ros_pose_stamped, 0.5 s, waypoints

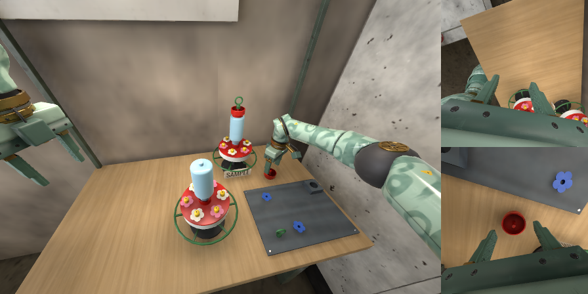R 632 -235 60, -1 0 -100, -65 76 1, 72. L 379 340 316, 1 0 -100, 95 -32 1, 60. Base. Head 0 38. Camera 159 0 542, 79 0 -61, 0 -100 0
right_pose: {position: {x: 0.6324, y: -0.2354, z: 0.0596}, orientation: {x: 0.347, y: -0.938, z: -0.002, w: 0.003}}
right_gripper: {position: 0.0723}
left_pose: {position: {x: 0.3786, y: 0.3396, z: 0.3165}, orientation: {x: 0.811, y: 0.585, z: 0.005, w: 0.004}}
left_gripper: {position: 0.0596}
base: {forward: 0.0000, left: 0.0000, turn_left: 0.000}
head: {pan: 0.000, tilt: 0.661}

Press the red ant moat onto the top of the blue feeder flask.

right_pose: {position: {x: 0.6347, y: -0.2353, z: 0.0276}, orientation: {x: 0.348, y: -0.938, z: -0.002, w: 0.002}}
left_pose: {position: {x: 0.3785, y: 0.3398, z: 0.3164}, orientation: {x: 0.811, y: 0.585, z: 0.005, w: 0.004}}
base: {forward: -0.0001, left: -0.0001, turn_left: 0.000}
head: {pan: -0.003, tilt: 0.661}
